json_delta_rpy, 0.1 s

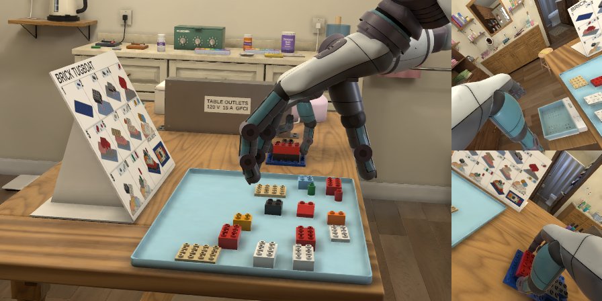R 762 -324 42, 0 1 -100, 99 15 0, 39, tips 21 18 153, 21 99 155, 9 56 79. L 582 543 215, 0 0 -100, -94 -33 0, 119, tips 22 14 152, 30 -130 154, 6 -130 154. Base. Camera 458 1436 438, 24 -94 -23, -97 -26 4

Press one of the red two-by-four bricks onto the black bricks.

{"right": {"position": {"x": 0.0, "y": 0.0, "z": 1.3}, "grip": 0.32, "thumb": {"thumb_x": 0.0, "thumb_y": -1.0, "thumb_z": 0.0}, "index": {"index_x": -0.1, "index_y": 1.0, "index_z": -0.8}}}
